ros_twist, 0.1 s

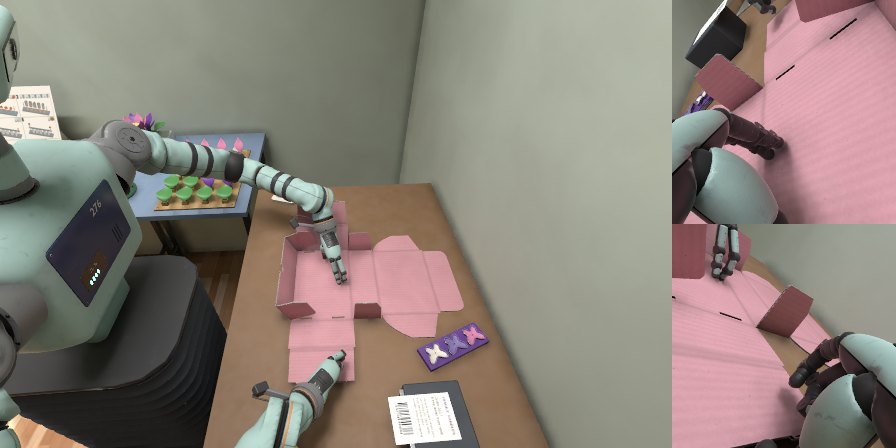R 475 -129 15, 12 35 -93, 73 61 32, 30, tips 12 10 91, 13 68 91, 5 36 63. L 500 161 12, 3 -3 -100, -38 92 -4, 81, tips 13 12 102, 17 -89 104, 4 -89 105. Base. Camera 477 -419 725, 4 73 -68, 100 -7 -1

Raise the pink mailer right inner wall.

right_twist: {linear: {x: -0.001, y: 0.000, z: 0.024}, angular: {x: 0.14, y: 0.00, z: 0.00}}
right_gripper: {position: 0.026}
right_thumb: {thumb_x: 0.000, thumb_y: 0.000, thumb_z: 0.000}
right_index: {index_x: 0.000, index_y: 0.000, index_z: 0.000}
right_middle: {middle_x: 0.000, middle_y: 0.000, middle_z: 0.000}
left_twist: {linear: {x: 0.000, y: 0.000, z: 0.000}, angular: {x: 0.00, y: 0.00, z: 0.00}}
left_gripper: {position: 0.081}
left_thumb: {thumb_x: 0.000, thumb_y: 0.000, thumb_z: 0.000}
left_index: {index_x: 0.000, index_y: 0.000, index_z: 0.000}
left_middle: {middle_x: 0.000, middle_y: 0.000, middle_z: 0.000}
cmd_vel: {linear: {x: 0.000, y: 0.000}, angular: {z: 0.00}}
